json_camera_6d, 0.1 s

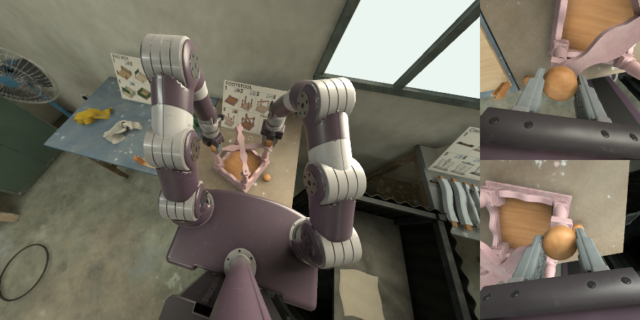R 145 -90 795, 0 45 89, 95 27 -13, 45. L -121 -61 782, 0 45 89, 79 55 -27, 44. Base. Camera 1673, 0 -45 -89
{"right": {"position": [0.145, -0.090, 0.795], "rotation": [0.304, -0.850, 0.430, 0.953, 0.272, -0.134], "gripper": 0.045}, "left": {"position": [-0.121, -0.061, 0.782], "rotation": [0.615, -0.703, 0.357, 0.788, 0.551, -0.274], "gripper": 0.044}, "base": [0.000, 0.000, 0.000]}

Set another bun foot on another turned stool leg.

{"right": {"position": [0.144, -0.090, 0.796], "rotation": [0.572, -0.731, 0.371, 0.820, 0.512, -0.256], "gripper": 0.035}, "left": {"position": [-0.121, -0.060, 0.783], "rotation": [0.821, -0.506, 0.265, 0.571, 0.731, -0.374], "gripper": 0.034}, "base": [0.000, 0.000, 0.000]}
